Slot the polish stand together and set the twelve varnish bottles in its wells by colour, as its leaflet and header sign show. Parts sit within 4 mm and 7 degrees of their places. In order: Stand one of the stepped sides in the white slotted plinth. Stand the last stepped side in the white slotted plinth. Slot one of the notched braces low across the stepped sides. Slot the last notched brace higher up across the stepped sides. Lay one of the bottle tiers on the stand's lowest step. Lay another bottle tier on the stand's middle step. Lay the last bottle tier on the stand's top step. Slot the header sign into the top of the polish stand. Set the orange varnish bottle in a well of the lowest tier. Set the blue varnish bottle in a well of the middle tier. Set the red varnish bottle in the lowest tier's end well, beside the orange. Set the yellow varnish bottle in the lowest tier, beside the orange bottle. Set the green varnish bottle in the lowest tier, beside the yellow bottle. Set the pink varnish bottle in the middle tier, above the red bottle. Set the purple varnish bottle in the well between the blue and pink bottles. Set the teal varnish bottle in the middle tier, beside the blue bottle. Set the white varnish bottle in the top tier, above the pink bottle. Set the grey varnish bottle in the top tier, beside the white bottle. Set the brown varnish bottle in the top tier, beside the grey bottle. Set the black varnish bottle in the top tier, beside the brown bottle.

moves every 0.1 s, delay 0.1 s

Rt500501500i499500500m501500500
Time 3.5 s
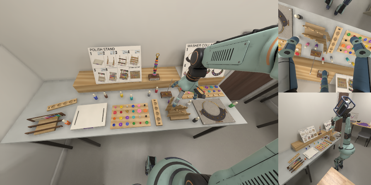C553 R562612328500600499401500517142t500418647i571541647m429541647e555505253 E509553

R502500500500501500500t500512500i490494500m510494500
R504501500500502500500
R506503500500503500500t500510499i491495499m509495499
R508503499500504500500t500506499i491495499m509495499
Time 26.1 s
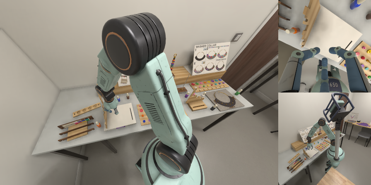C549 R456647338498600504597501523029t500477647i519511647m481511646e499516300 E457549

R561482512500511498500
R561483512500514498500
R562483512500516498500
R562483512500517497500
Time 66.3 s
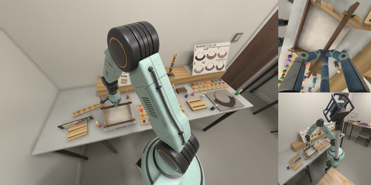C549 R456651352499600498477501597000t500489645i506505644m496505645e496523310 E457549

hold
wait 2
R500500501
R500501502
hold
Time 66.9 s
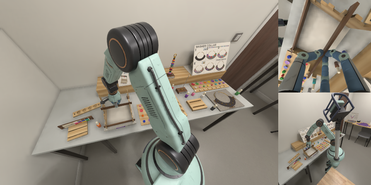C549 R456652352499600499477501597000t500489645i506505644m496505645e495523311 E457549

R499501501
hold
R499501500
hold
R500500499
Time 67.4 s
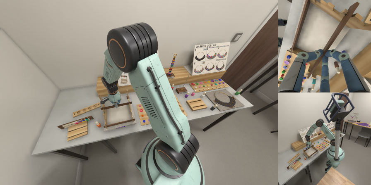C549 R455652353499600498477501597000t500489645i506504644m496504645e495523311 E457549

R501500499
R501501499
R501501499
hold
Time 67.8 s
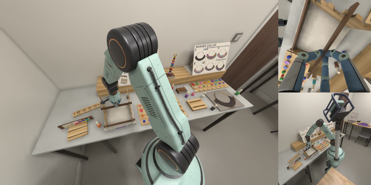C549 R455652352499600499477501597000t500489645i506505644m496505645e495523311 E457549

R499500499
R499501500
hold
R500501501
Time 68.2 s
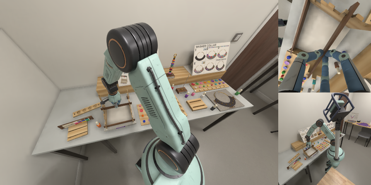C549 R455653352499600499477501597000t500489645i506505644m496505645e495524311 E457549

hold
hold
hold
hold
R501502500
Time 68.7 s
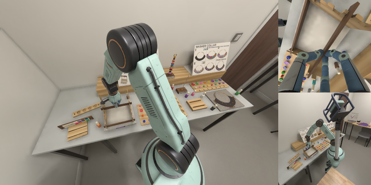C549 R455653352499600499477501597000t500489645i506505644m496505645e495524311 E457549

R501504500
R500505500
R500505500
R500504500
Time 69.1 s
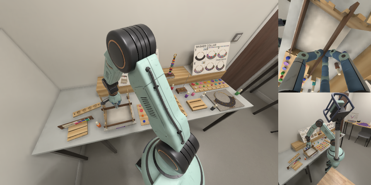C549 R455655352499600498477501597000t500489645i506505644m496505645e494524312 E457549

R500503500
hold
Rt500527482
hold
hold
R500500500
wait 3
Rt500517490i480488485m520487483
